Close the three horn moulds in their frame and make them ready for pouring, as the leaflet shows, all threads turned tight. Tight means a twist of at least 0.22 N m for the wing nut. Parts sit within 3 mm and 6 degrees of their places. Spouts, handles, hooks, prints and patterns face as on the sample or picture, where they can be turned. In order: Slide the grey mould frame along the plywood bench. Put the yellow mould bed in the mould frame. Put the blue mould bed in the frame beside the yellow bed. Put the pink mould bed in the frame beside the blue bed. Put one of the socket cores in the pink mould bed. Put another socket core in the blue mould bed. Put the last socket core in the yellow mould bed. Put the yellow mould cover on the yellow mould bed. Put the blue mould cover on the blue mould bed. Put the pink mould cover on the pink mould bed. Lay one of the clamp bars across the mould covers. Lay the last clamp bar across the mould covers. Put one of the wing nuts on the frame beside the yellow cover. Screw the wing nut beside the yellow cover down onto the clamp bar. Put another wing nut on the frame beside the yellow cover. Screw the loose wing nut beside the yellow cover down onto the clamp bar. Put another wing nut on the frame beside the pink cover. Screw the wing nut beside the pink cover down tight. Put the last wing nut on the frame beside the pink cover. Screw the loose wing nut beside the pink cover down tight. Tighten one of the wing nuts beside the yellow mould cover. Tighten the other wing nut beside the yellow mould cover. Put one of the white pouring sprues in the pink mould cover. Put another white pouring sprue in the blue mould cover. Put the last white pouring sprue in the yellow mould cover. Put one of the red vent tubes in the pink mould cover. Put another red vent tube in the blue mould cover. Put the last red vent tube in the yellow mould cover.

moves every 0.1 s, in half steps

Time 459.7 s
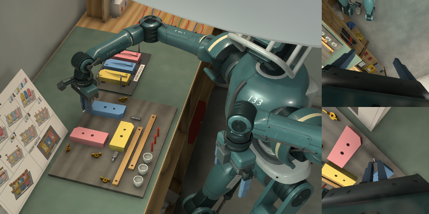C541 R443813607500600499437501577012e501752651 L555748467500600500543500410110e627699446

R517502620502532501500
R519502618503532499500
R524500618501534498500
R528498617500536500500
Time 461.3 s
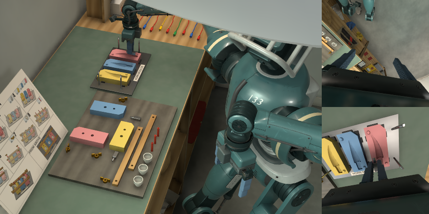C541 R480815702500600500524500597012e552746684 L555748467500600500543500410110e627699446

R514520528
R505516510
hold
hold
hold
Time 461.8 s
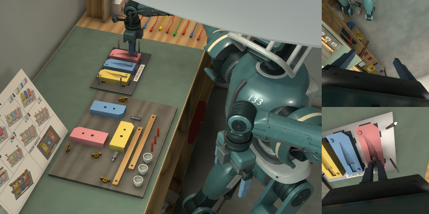C541 R481818704500600500525500597012e552746684 L555748467500600500543500410110e627699446

hold
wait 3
R500504500
R500508500
R500508500
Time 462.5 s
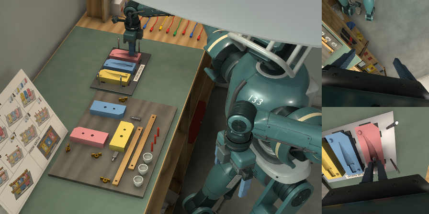C541 R481819704500600500525500597012e552746684 L555748467500600500543500410110e627699446

R500506500
hold
R500502500
hold
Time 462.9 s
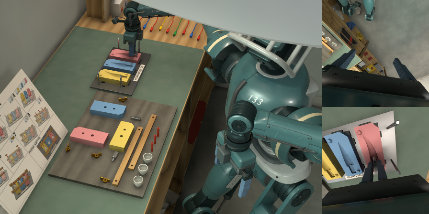C541 R481820704500600500525500597012e552746684 L555748467500600500543500410110e627699446

R499502497
R500502500
R501502503
R502504501
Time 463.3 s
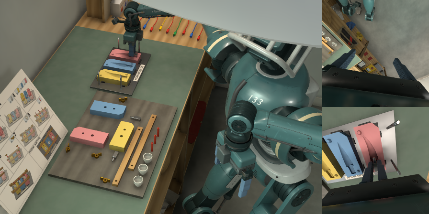C541 R481820704500600499525500597012e551747684 L555748467500600500543500410110e627699446

R500506500
R498506499
R498506499
R500504500
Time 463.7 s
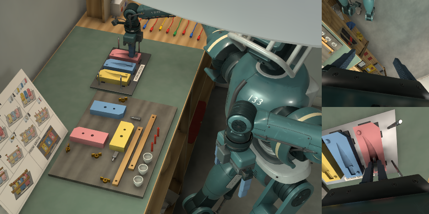C541 R481822704500600500525500597012e551747684 L555748467500600500543500410110e627699446

hold
hold
R500502500500500500510
R500502500500500500508
hold
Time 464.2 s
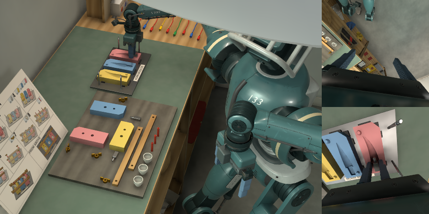C541 R481822704500600500525500597020e551747684 L555748467500600500543500410110e627699446

hold
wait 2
R500494500
R501488498500500500505
R501478492
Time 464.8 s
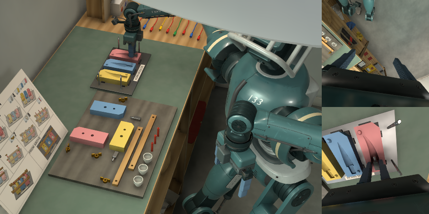C541 R481820704500600500525500597025e551746684 L555748467500600500543500410110e627699446

R501472477
R503474440e524500504
R507484405500502500500e524500504
R508492389e518496502
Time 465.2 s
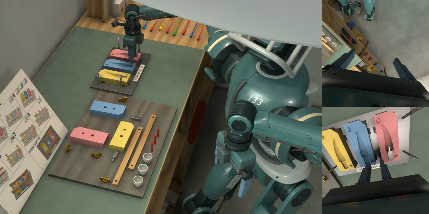C541 R482815688500600500526500597025e556746685 L555748467500600500543500410110e627699446

R509498385e508494501
R508500382e494500500
R509500380e488500498
R509500380498502499500e476500496
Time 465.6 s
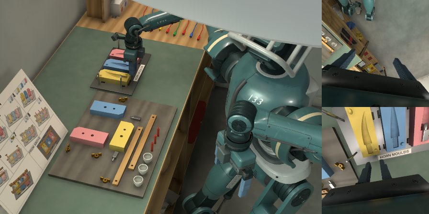C541 R484815663500600500526500597025e555745685 L555748467500600500543500410110e627698446

R510502383e468508495
R508500382
R508500382
R510500383
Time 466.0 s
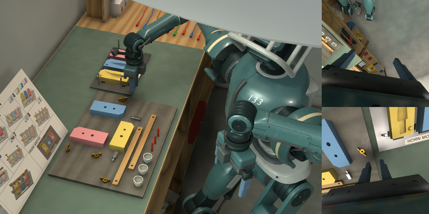C541 R486815636500600500527500596025e546746683 L555748467500600500543500410110e627699446

R508500382498502499500
R509504387
R509508391
R507516416
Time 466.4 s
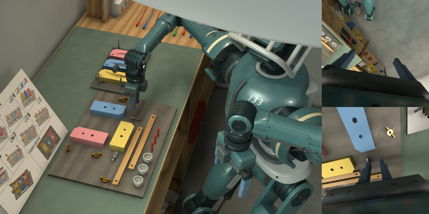C541 R488816612500600500527500596025e529749676 L555748467500600500543500410110e627699446

R504524444
R503524473
R500516494
R500508500
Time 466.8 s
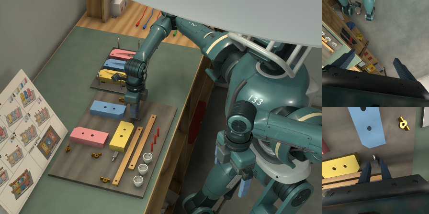C541 R488820607500600500528500596025e523751673 L555748467500600500543500410110e627699446

hold
hold
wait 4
R497504501
R497510501502500501500
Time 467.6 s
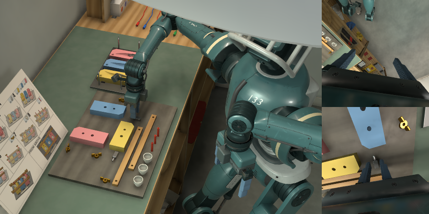C541 R488821607500600500528500596025e523751673 L555748467500600500543500410110e627699446

R500516500
R500518500
R500514500
R500508500
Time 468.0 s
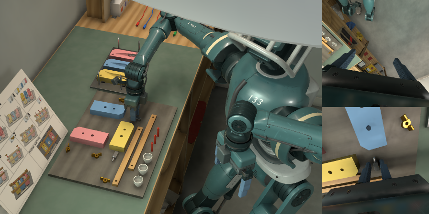C541 R488824607500600500527500596025e522752672 L555748467500600500543500410110e627699446

R500504500
hold
hold
R500500500500498500474
hold
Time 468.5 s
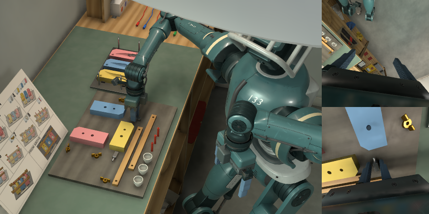C541 R488825607500600500527500596019e522752672 L555748467500600500543500410110e627699446

R500500500500500500500
hold
hold
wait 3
R500494500
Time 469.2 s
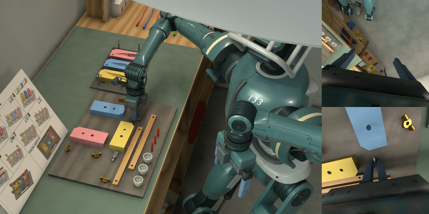C541 R488825607500600500527500596012e522752672 L555748467500600500543500410110e627699446

R500488500
R500478500
R498470506
R494464536
